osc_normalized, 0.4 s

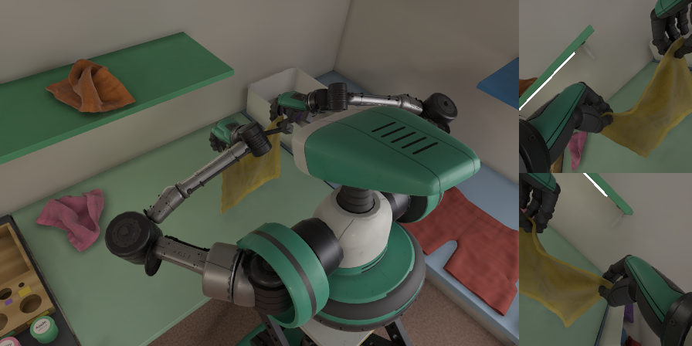R 449 -169 283, 26 6 -96, 94 20 27, 1, tips 17 42 122, 21 58 125, 4 57 125, -12 54 122, -28 56 109. L 449 16 283, 26 -5 -96, -94 20 -27, 0, tips 15 -38 125, 21 -50 126, 4 -49 126, -13 -47 122, -28 -49 109. Base. Camera -160 515 1015, 48 -50 -72, -65 -76 9

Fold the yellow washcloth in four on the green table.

[0.000, 0.000, 0.000, 0.000, 0.000, 0.000, 1.00, 0.000, 0.000, 0.000, 0.000, 0.000, 0.000, 0.000, 0.000, 0.000, 0.000, 0.000, 0.000, 0.000, 0.000, 0.000, 0.000, 0.000, 0.000, 0.000, 0.000, 0.000, 1.00, 0.000, 0.000, 0.000, 0.000, 0.000, 0.000, 0.000, 0.000, 0.000, 0.000, 0.000, 0.000, 0.000, 0.000, 0.000, 0.000, 0.000, 0.000]
